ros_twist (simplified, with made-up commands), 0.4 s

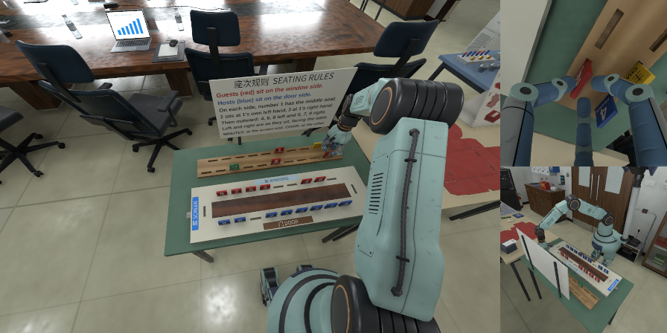R 553 -216 44, -1 -1 -100, 100 9 -1, 23, tips 0 -19 146, 16 10 147, -17 10 146. Base. Camera 43 205 719, 55 -4 -83, -7 -100 0

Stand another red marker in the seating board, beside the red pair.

twist: {linear: {x: 0.001, y: 0.000, z: -0.039}, angular: {x: 0.00, y: 0.00, z: 0.00}}
gripper: {position: 0.010}
thumb: {thumb_x: 0.000, thumb_y: 0.013, thumb_z: 0.002}
index: {index_x: -0.014, index_y: -0.010, index_z: 0.001}
middle: {middle_x: 0.006, middle_y: -0.004, middle_z: 0.003}
cmd_vel: {linear: {x: 0.000, y: 0.000}, angular: {z: 0.000}}
